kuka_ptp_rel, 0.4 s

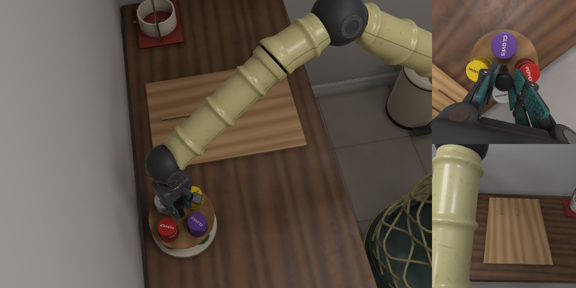R joints 130 17 16 71 -26 -64 -96, 915 -303 165, -1 0 -100, 96 27 -1, 29. Torso joints 599. Base. Camera 974 215 1341, -16 -47 -87, -91 41 -5

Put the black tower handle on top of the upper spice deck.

PTP_REL {A1 -0.46, A2 -0.06, A3 -0.06, A4 0.33, A5 -0.09, A6 0.79, A7 0.18}
GRIP(15.4)
